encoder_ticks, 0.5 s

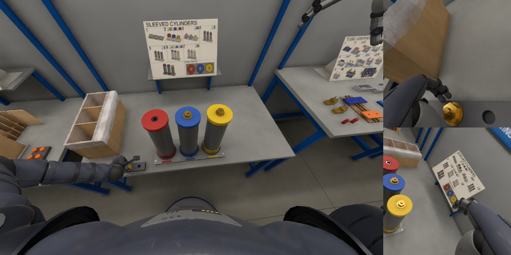R joints 129 66 -95 84 -62 88 160, 502 -360 1368, -1 0 -100, 71 70 0, 96, tips 15 -32 111, 21 124 112, 4 125 112, -12 126 109, -30 121 88. L joints 52 60 -120 101 1 -60 137, 371 387 738, 0 0 -100, -78 -62 0, 50, tips 15 -15 124, 23 -79 125, 6 -79 125, -10 -40 66, -21 -39 59. Torso joints 800. Base. Head 0 55. Camera 123 0 1501, 57 0 -82, 0 -100 0
3518,2801,966,3003,1340,3047,3870,96,15,-32,111,21,124,112,4,125,112,-12,126,109,-30,121,88,2642,2733,688,3201,2064,1361,3601,50,15,-15,124,23,-79,125,6,-79,125,-10,-40,66,-21,-39,59,800,0,0,2048,2047,2674

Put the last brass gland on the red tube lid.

3518,2801,966,3003,1340,3047,3870,96,15,-32,111,21,125,112,4,125,112,-12,126,109,-29,122,88,2643,2733,687,3202,2063,1361,3602,35,15,-22,124,23,-71,125,6,-71,125,-10,-40,66,-21,-39,59,800,0,0,2048,2048,2674
